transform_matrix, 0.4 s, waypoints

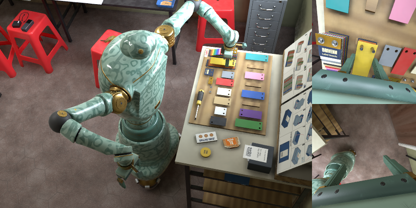R 317 -474 228, 0 0 -100, 0 -100 0, 110. L 364 488 50, -1 0 -100, 29 -96 0, 51. Base. Camera 871 -901 1701, -36 45 -82, 85 51 -9
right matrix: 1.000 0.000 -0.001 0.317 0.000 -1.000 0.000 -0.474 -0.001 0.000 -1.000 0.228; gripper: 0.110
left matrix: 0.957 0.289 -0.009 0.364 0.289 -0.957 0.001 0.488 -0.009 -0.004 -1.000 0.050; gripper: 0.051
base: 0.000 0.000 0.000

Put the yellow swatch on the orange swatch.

right matrix: 1.000 0.000 0.000 0.317 0.000 -1.000 0.000 -0.474 0.000 0.000 -1.000 0.228
left matrix: 0.957 0.289 -0.004 0.364 0.289 -0.957 0.001 0.488 -0.003 -0.002 -1.000 0.033; gripper: 0.042
